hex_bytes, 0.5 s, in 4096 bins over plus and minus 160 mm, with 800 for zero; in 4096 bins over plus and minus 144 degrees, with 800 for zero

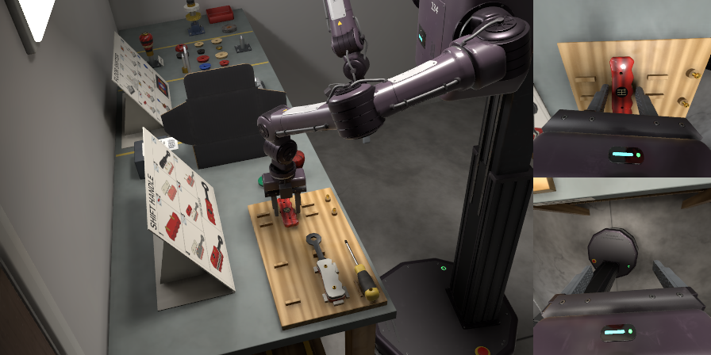R 193 918 1354, 2 98 -18, -25 17 95, 110. L -43 959 1067, 0 100 0, 100 0 9, 49. Base. Camera 1851, -6 62 78, 99 10 0

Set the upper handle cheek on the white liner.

8008008008008008000008038067A6800800800C32800800800
